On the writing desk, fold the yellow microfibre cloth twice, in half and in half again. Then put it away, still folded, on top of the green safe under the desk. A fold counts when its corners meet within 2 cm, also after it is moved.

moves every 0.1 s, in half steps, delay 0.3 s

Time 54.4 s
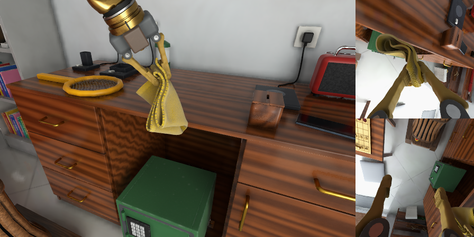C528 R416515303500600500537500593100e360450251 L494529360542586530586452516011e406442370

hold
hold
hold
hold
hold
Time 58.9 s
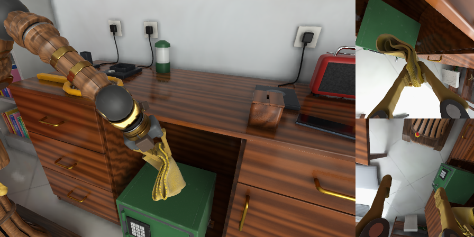C528 R416570303500600500537500593100e360505251 L494584360542586530586452516011e407498370

hold
hold
hold
hold
L496498501
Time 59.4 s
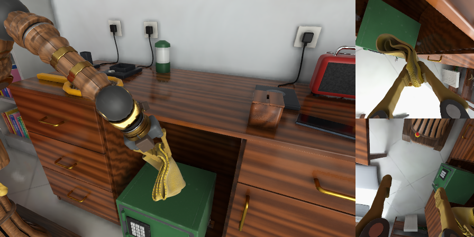C528 R416570303500600500537500593100e360505251 L494584360542586530586452516011e407498370

Le531528521
Le540528538
Le546530551
Le548536552
L497498501e546540551
L499502502501500496500e542544539
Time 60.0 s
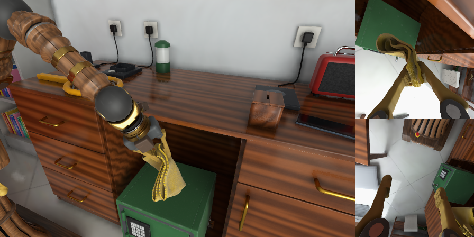C528 R416570303500600500537500593100e360505251 L494584360542586530586452516011e408498373

L501512503506498489500e531548508
L505526504513496481500e520554471
L509540505521494473500e510566436
L513550506527494469500
L516554508528492465500
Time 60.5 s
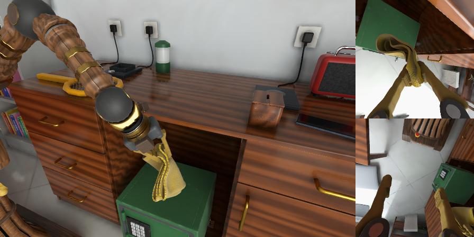C528 R416570303500600500537500593100e360505251 L494584360543585531585451516011e414499384

L516556508529492463500e507612422
L515554507530492461500
L515556511530492461500
L521558526529494463500
L527560547525494468500
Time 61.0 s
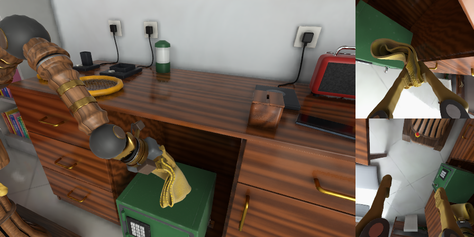C528 R416570303500600500537500593100e360505251 L498595362557568547573432510011e413510370

L534554576518496478500
L538548597511498487500
L539542612
L540540616
L540538616
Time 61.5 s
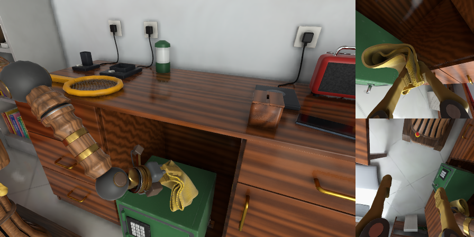C528 R416570303500600500537500593100e360505251 L503608368567543561555416499010e414532361

L534540614500502500500
L518550605498502506500
L492560588498502512500
L458566551496500520500
L431568519494500525500
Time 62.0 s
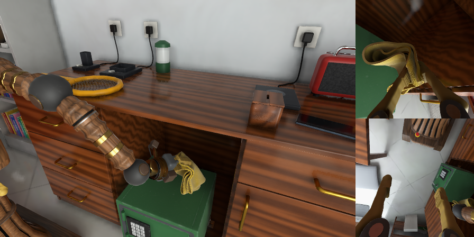C528 R416570303500600500537500593100e360505251 L513617391567540562553415498010e421541371

L415570495493500527500
L412570486494500530500
L415572483494500530500
L420574482494500530500
L421574483493500529500e506538521
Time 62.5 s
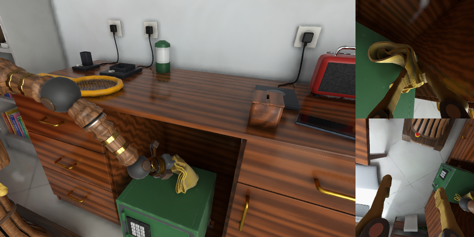C528 R416570303500600500537500593100e360505251 L506631402561551560564423500010e422543375

L425572484493500527500e506544521
L432564488494500523500
L440554491496500520500
L450542492497502516500
L460530493498500514500
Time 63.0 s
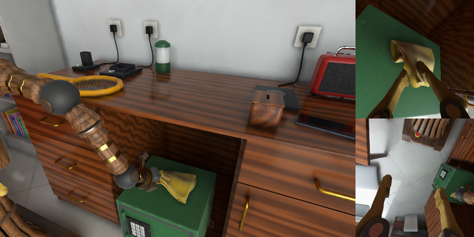C528 R416570303500600500537500593100e360505251 L490646398549565558578438503010e422545375

L475516494
L486506498498500506500
hold
hold
hold
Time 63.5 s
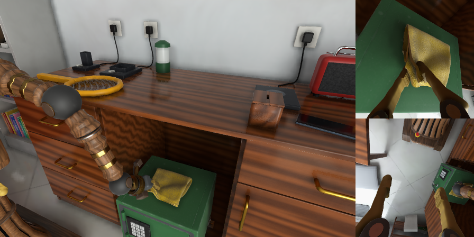C528 R416571303500600500537500593100e360505251 L481656397542571557585447504010e422548375

hold
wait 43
L492490499
L487486500500500500524
L480482496
L475482492
